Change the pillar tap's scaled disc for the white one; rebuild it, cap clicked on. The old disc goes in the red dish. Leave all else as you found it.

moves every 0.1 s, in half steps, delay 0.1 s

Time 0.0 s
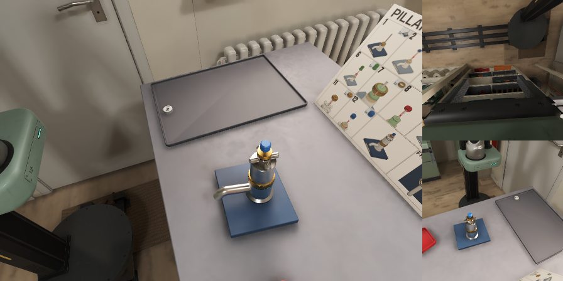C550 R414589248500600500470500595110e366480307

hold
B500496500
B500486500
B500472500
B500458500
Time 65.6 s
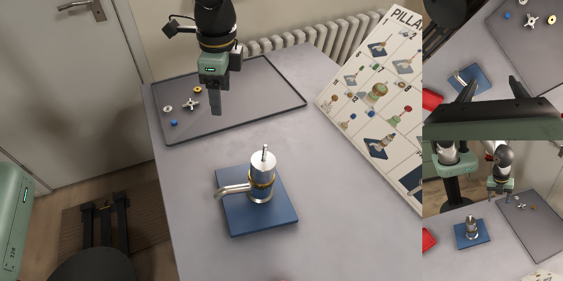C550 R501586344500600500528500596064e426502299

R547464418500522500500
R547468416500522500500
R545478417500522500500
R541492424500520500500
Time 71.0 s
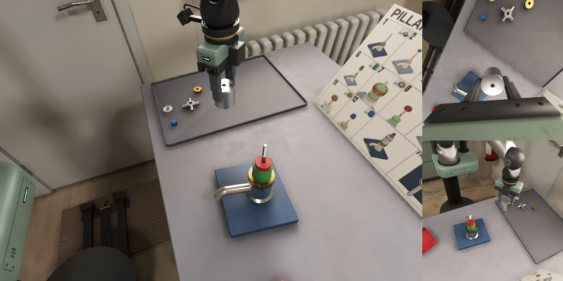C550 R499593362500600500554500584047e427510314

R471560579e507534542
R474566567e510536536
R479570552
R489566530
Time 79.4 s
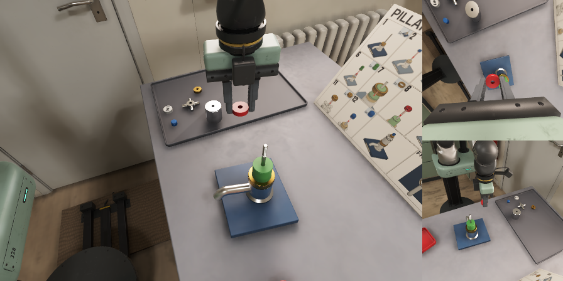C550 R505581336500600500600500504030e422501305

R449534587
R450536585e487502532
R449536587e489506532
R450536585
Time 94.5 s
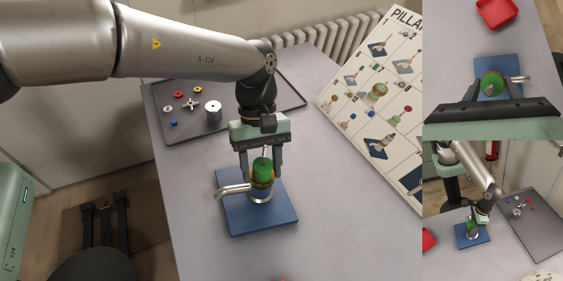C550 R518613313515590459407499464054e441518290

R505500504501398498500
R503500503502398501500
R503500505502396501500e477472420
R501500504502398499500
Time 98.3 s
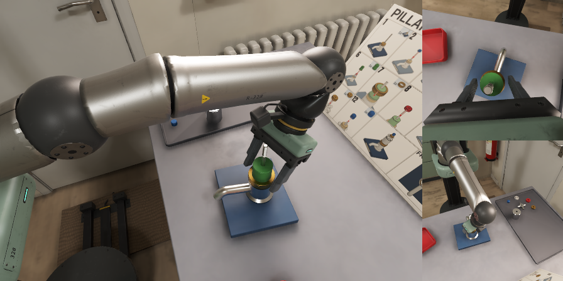C550 R517612313463590477448500585069e453549298

R500502500500504500460
R500500500500500500460
R500500500500498500490
R500500500500498500490
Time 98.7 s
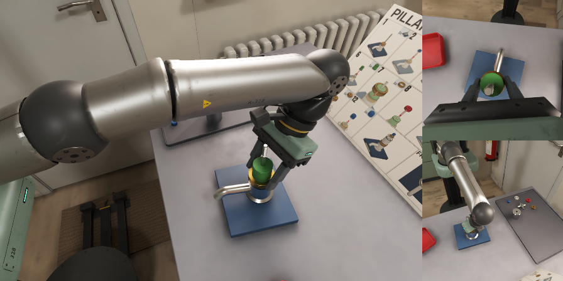C550 R516612313462590478449500586054e453549298

R500500500500486500490
R500500500500466500500
R502500499500440500500e485456500
R502500499500414500500
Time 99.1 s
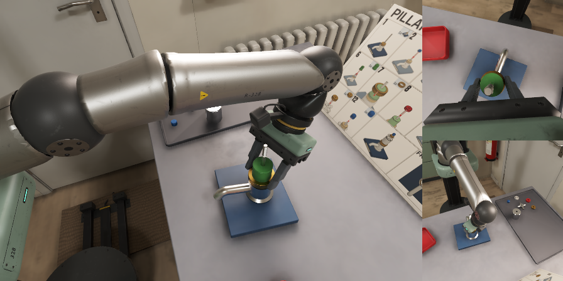C550 R517612313469590469429500570054e452544299

R505500497500400500500
R504500499500396500500
R504500499500396500500
R506500500501398498500e466424465
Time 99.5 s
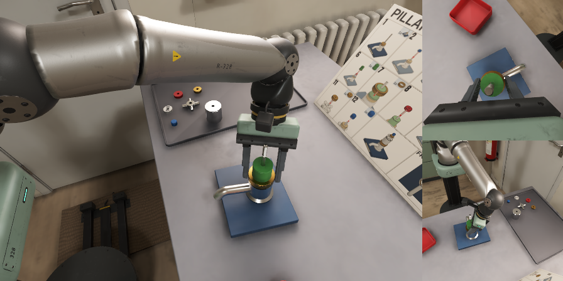C550 R518612313499590456400500501054e445526297

R506500502501398498500
R506500502500396500500
R505500504500396500500
R503500503502398501500
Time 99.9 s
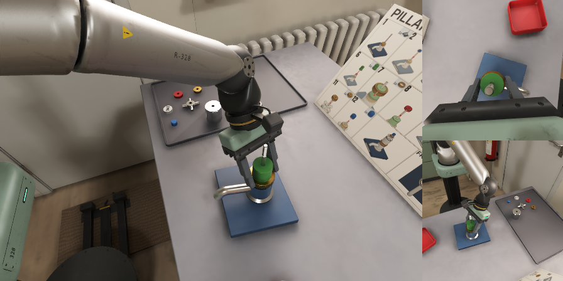C550 R518612313531590468429499429054e438513287

R503500503502398501500e476466424
R503500505502398499500
R501500504502400501500
R501500504502402501500
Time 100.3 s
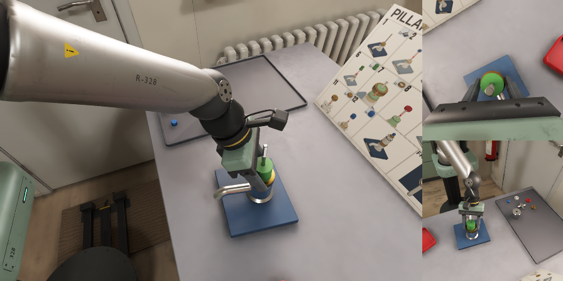C550 R519612314544590499500499400054e434508269

R499500504502414501500
R499500504502432501500e512550403
R499500502504458501500
R499500502504482501500
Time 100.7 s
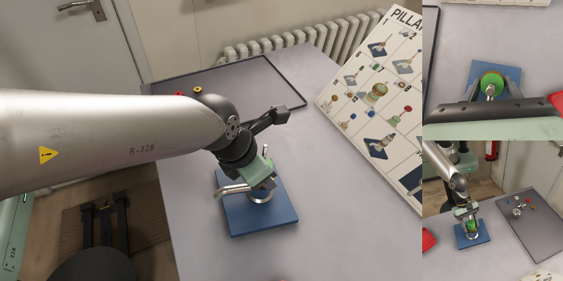C550 R519612314539590520549499413054e435516251

hold
hold
R500500500504500501515
hold
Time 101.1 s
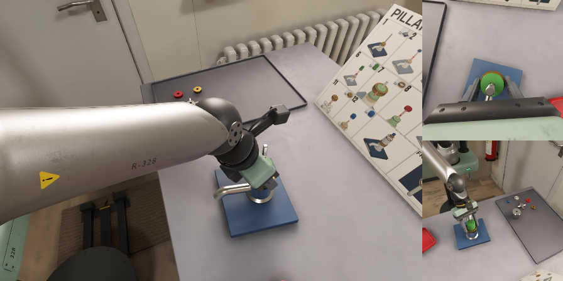C550 R519612315538590522551499414059e435517250

hold
hold
R500500500500504500500
R500500500499522502500
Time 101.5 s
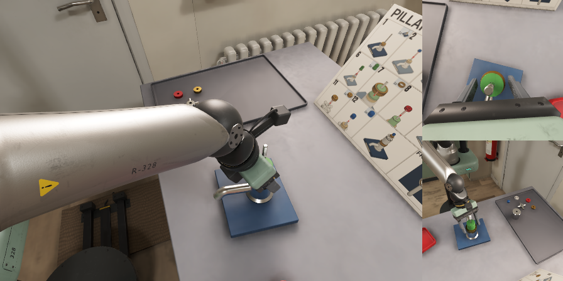C550 R519612314538590522550500413069e435517250

R500500500499544502500
R501502498500570500500
R501500496500590500500
R501498496498600499500
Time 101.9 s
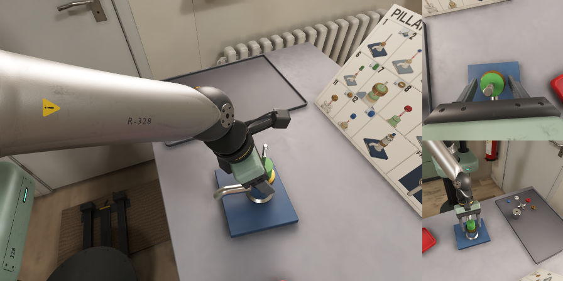C550 R519612314543590502503501400069e434508268

R500498494498602499500e509502592
R499498496498604499500
R497500495498604499500
R497500497498602499500
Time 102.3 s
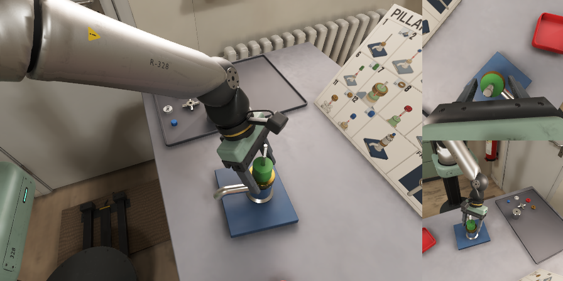C550 R519612313532590471432501427069e437511286

R495502496499604502500
R496502499499604502500e538568542
R496502499498602499500
R494500498500602500500
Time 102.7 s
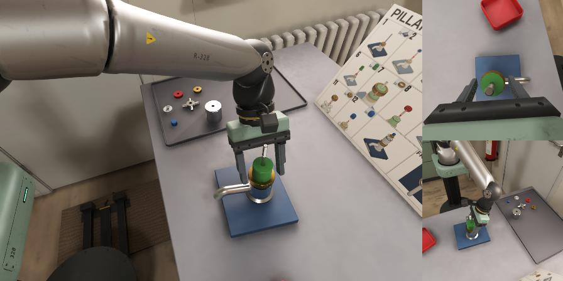C550 R518612313501590456400500497069e444525296

R496500501500602500500
R498502501499602502500
R497502503499598502500
R496500501500582500500
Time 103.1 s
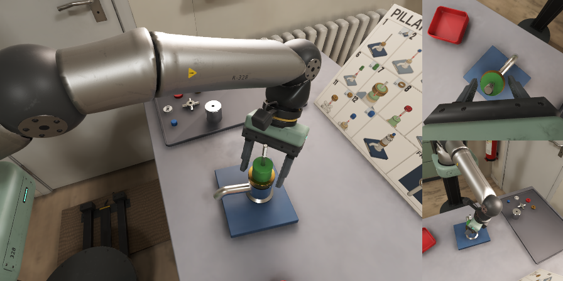C550 R517612313470590468427500568069e451543300

R498500499500560500500
R500502500500534500500
R500502500500510500460
R498500499500500500460
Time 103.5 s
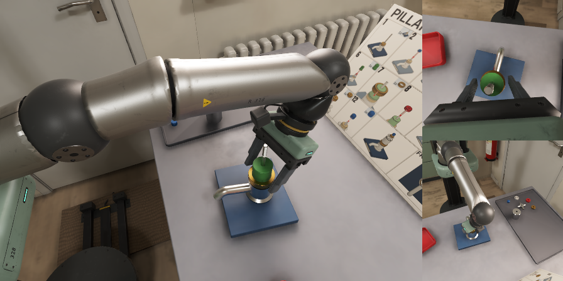C550 R516612313462590478449500586060e453549298

R500500500500500500460
R500500500500500500490
R500500500500496500490
R500500500500480500490
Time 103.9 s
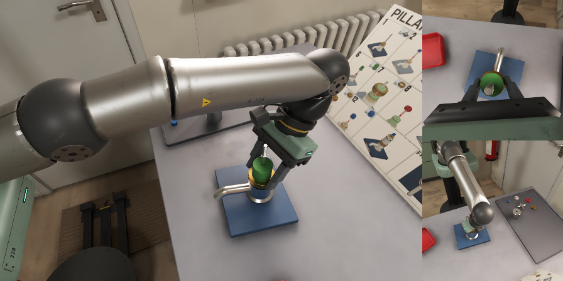C550 R516612313463590477448500586054e453549298

R501500498500458500500
R502500499500430500500
R503500497500408500500e478430498
R505500497500400500500
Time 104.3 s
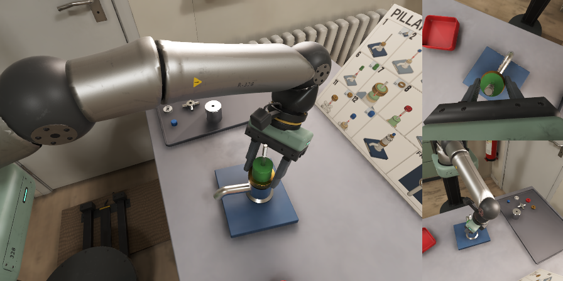C550 R517612313478590463414500551054e450538299

R504500499500398500500
R504500499500398500500
R504500499501398498500
R506500502501398498500e465430454
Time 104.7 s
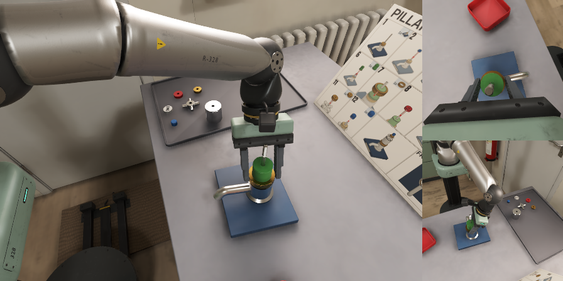C550 R518612313511590458403500475054e442521295

R506500502500398500500
R505500504500398500500
R503500503500398500500
R503500503502398501500
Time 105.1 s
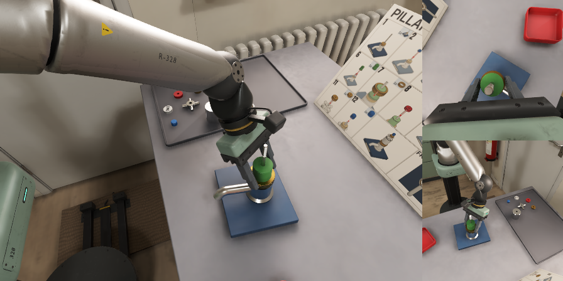C550 R519612313538590477449500414054e435509283

R501500504502398501500
R501500504500400500500e496506401
R501500504500404500500
R499500504500420500500
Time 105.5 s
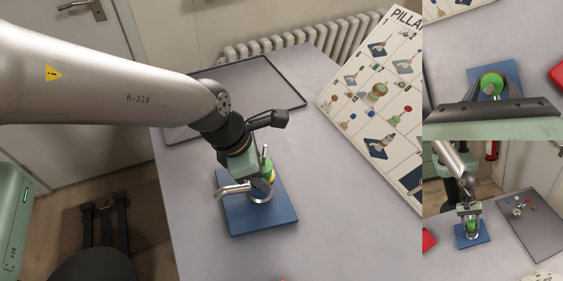C550 R519612314543590510523500403054e434510262

R499500502500440500500
R499500502500464500500
hold
hold
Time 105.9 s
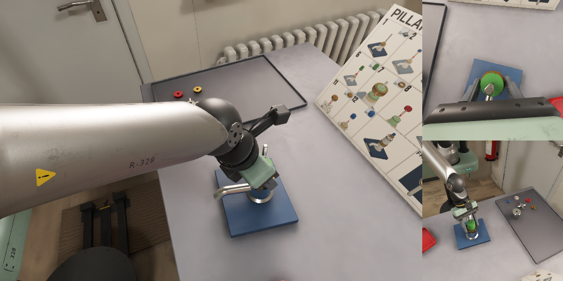C550 R519612315538590522551500414054e435516251

R500500500500500500515
hold
hold
hold
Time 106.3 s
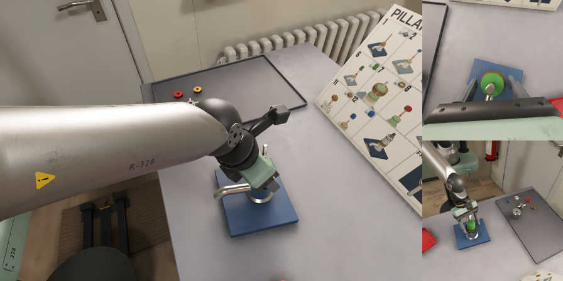C550 R519612315538590522551500414069e435516251

R500500500499502502500
R500502500499518502500
R501502498500540500500
R501500498500566500500
R501498496500586500500e491462604
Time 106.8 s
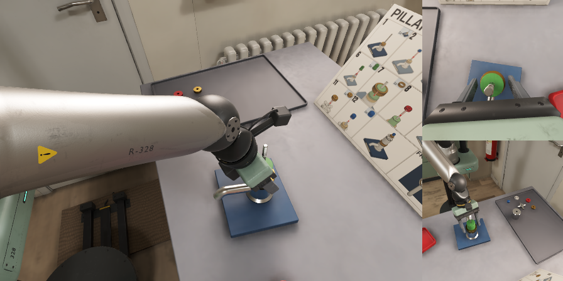C550 R519612314541590514532500405069e434510262

R503498497500598500500
R502498494498602499500
R499498496498604499500
R497500497498604499500
